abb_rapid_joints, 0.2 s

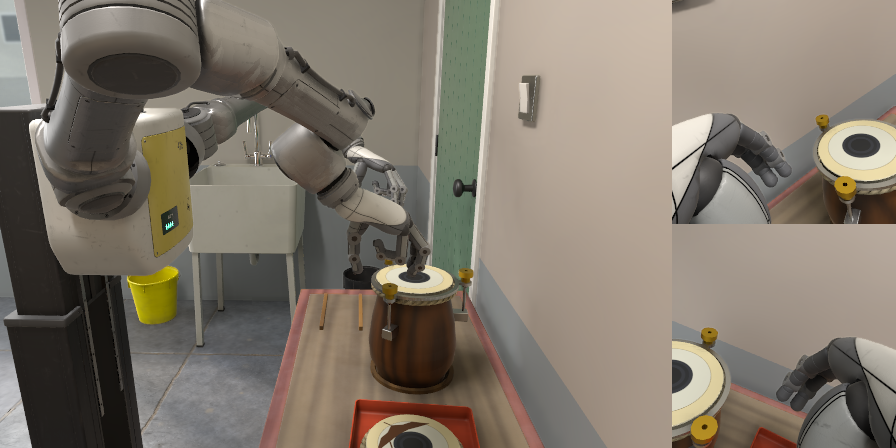R joints 113 77 -106 129 -114 51 -83, 526 -173 305, 5 24 -97, 100 -8 3, 69, tips 12 8 134, 25 93 135, 7 94 135, -11 43 71. L joints 93 85 -90 124 -98 33 -125, 522 162 314, -1 -34 -94, -94 31 -11, 69, tips 12 -8 134, 25 -94 135, 7 -94 135, -11 -44 71. Torso joints 697. Base. Camera 481 -928 595, -4 96 -28, 100 4 -1
T_ROB_R: MoveAbsJ [113.0,76.7,-106.2,128.6,-114.0,51.1,-83.2], vmax, fine, tool0;
T_ROB_R: g_MoveTo 69.3;
T_ROB_R: Set_thumb [11.6,7.9,134.0];
T_ROB_R: Set_index [25.4,93.2,135.1];
T_ROB_R: Set_middle [6.6,93.8,135.3];
T_ROB_R: Set_ring [-10.8,43.4,70.8];
T_ROB_L: MoveAbsJ [93.3,85.4,-90.3,123.8,-98.3,33.4,-125.3], vmax, fine, tool0;
T_ROB_L: g_MoveTo 69.0;
T_ROB_L: Set_thumb [11.7,-8.3,133.9];
T_ROB_L: Set_index [25.3,-93.6,135.3];
T_ROB_L: Set_middle [6.8,-93.5,135.0];
T_ROB_L: Set_ring [-10.6,-43.8,71.0];
Set_torso [696.7];
Set_base [0.0,0.0,0.0];

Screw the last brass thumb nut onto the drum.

T_ROB_R: MoveAbsJ [111.8,83.5,-106.4,129.2,-112.6,46.7,-86.0], vmax, fine, tool0;
T_ROB_R: g_MoveTo 69.6;
T_ROB_R: Set_thumb [12.0,7.8,134.0];
T_ROB_R: Set_index [25.4,93.4,135.1];
T_ROB_R: Set_middle [6.6,94.2,135.3];
T_ROB_R: Set_ring [-10.8,43.4,70.9];
T_ROB_L: MoveAbsJ [93.3,85.3,-90.4,123.7,-98.2,33.4,-125.5], vmax, fine, tool0;
T_ROB_L: g_MoveTo 69.5;
T_ROB_L: Set_thumb [12.1,-8.0,134.0];
T_ROB_L: Set_index [25.3,-93.8,135.3];
T_ROB_L: Set_middle [6.7,-93.4,135.0];
T_ROB_L: Set_ring [-10.6,-43.8,71.1];
